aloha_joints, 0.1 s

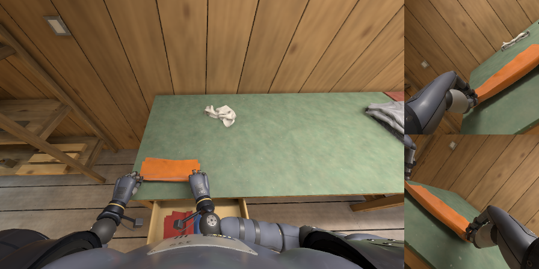R joints 8 23 -81 113 -61 -67 81, 351 43 841, 58 17 -80, 77 22 60, 0, tips 14 39 124, 21 52 126, 5 50 125, -13 47 121, -28 49 110. L joints -48 19 7 124 -14 -1 32, 345 283 841, 61 -4 -79, -79 6 -61, 0, tips 15 -38 125, 20 -51 126, 3 -50 125, -13 -47 122, -28 -49 109. Torso joints 749. Base. Head 0 52. Camera 125 0 1453, 62 0 -79, 0 -100 0
[-0.844, 0.324, 0.117, 2.159, -0.250, -0.024, 0.561, 0.00, 0.015, -0.038, 0.125, 0.020, -0.051, 0.126, 0.003, -0.050, 0.125, -0.013, -0.047, 0.122, -0.028, -0.049, 0.109, 0.131, 0.393, -1.410, 1.981, -1.063, -1.178, 1.407, 0.00, 0.014, 0.039, 0.124, 0.021, 0.052, 0.126, 0.005, 0.050, 0.125, -0.013, 0.047, 0.121, -0.028, 0.049, 0.110, 0.749, 0.000, 0.000, 0.000, 0.000, 0.907]

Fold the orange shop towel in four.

[-0.895, 0.281, 0.133, 2.138, -0.263, 0.056, 0.545, 0.00, 0.019, -0.073, 0.106, 0.019, -0.031, 0.116, 0.005, -0.042, 0.120, -0.013, -0.048, 0.122, -0.028, -0.050, 0.109, 0.104, 0.403, -1.453, 1.964, -1.135, -1.194, 1.455, 0.00, 0.019, 0.072, 0.108, 0.019, 0.031, 0.116, 0.005, 0.042, 0.120, -0.013, 0.047, 0.121, -0.028, 0.050, 0.110, 0.748, 0.000, 0.000, 0.000, 0.000, 0.907]
